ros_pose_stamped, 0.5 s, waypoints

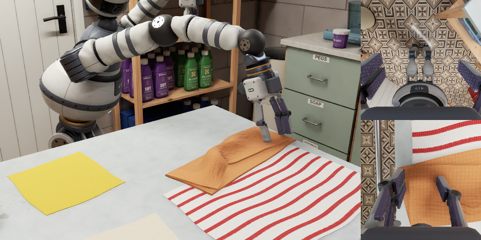R 624 -406 29, 31 -22 -92, -70 -71 -7, 56. L 344 -8 196, 0 0 -100, 0 -100 0, 120. Camera 543 -1384 451, -15 91 -38, 99 16 -1
right_pose: {position: {x: 0.6238, y: -0.4058, z: 0.0293}, orientation: {x: 0.905, y: -0.378, z: 0.191, w: 0.041}}
right_gripper: {position: 0.0560}
left_pose: {position: {x: 0.3435, y: -0.0079, z: 0.1960}, orientation: {x: 1.000, y: 0.001, z: 0.001, w: 0.000}}
left_gripper: {position: 0.1200}

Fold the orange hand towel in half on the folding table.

right_pose: {position: {x: 0.6231, y: -0.4065, z: 0.0266}, orientation: {x: 0.905, y: -0.378, z: 0.190, w: 0.044}}
right_gripper: {position: 0.0414}
left_pose: {position: {x: 0.3438, y: -0.0080, z: 0.1960}, orientation: {x: 1.000, y: 0.001, z: 0.000, w: 0.000}}
